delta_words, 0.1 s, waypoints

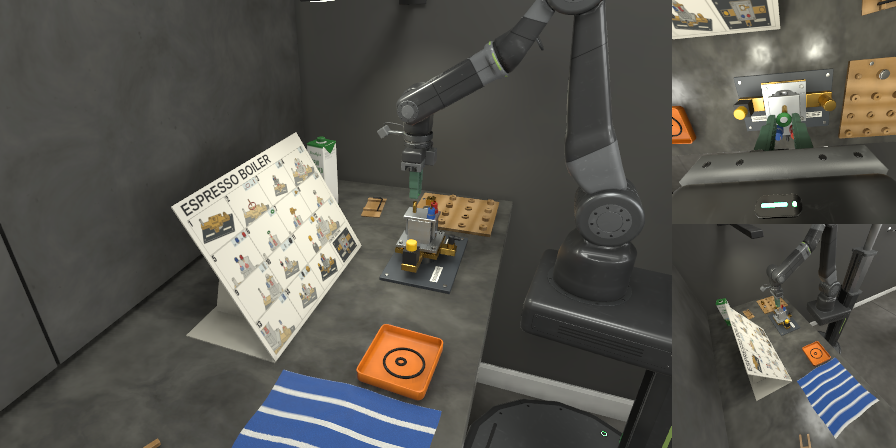R 180 471 1060, 0 100 0, 39 0 92, 22. Base. Camera 664, -2 46 89, 100 4 0

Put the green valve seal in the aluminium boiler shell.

R right 1 down 19 ccw 1 close 6 B500500500
